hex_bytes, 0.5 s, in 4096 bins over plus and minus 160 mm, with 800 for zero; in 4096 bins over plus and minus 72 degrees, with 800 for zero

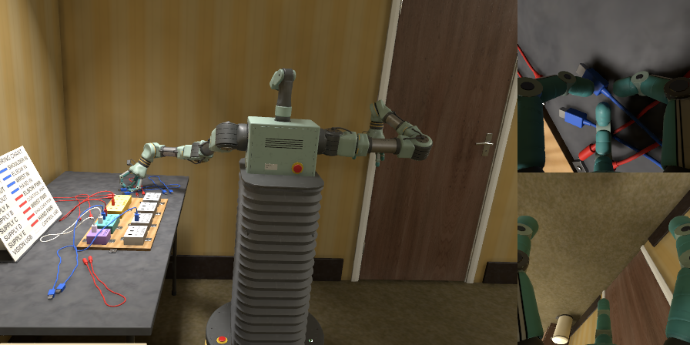R 569 446 1919, 0 100 0, -8 0 100, 142, tips 0 -82 147, 71 41 147, -71 41 147. L -625 712 2014, -49 84 -25, -2 27 96, 24, tips 0 20 132, 17 -10 132, -17 -10 132. Base. Camera 719, 2 27 96, 100 -7 0

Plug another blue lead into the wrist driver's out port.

7F77FE80380080080000080080080080080080080080080081080982C800800800D3D80080C80B800800800800800800800800800
